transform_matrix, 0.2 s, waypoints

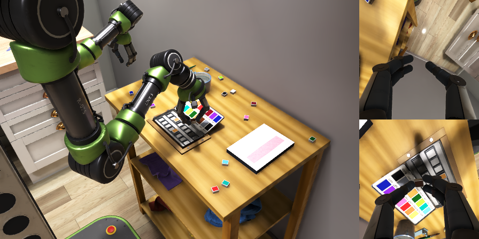R 479 -104 61, 0 0 -100, -89 46 0, 15, tips 0 -17 145, 12 15 146, -12 15 146. L 501 381 66, 0 0 -100, -35 94 1, 25, tips 0 22 145, 12 -20 146, -12 -20 146. Base. Camera -32 -770 771, 43 63 -65, 79 -61 -6
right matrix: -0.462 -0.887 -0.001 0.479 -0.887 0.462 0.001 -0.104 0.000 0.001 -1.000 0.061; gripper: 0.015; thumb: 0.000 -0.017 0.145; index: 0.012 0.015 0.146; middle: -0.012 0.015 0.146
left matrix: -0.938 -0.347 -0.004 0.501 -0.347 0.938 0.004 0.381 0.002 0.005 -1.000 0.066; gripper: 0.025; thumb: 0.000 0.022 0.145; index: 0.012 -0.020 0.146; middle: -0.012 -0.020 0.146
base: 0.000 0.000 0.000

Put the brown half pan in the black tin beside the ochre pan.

right matrix: -0.276 -0.961 -0.002 0.455 -0.961 0.276 0.000 -0.099 0.001 0.002 -1.000 0.053; gripper: 0.000; thumb: 0.000 -0.013 0.144; index: 0.012 0.012 0.146; middle: -0.012 0.013 0.146
left matrix: -0.938 -0.347 -0.003 0.501 -0.347 0.938 0.005 0.381 0.002 0.005 -1.000 0.067
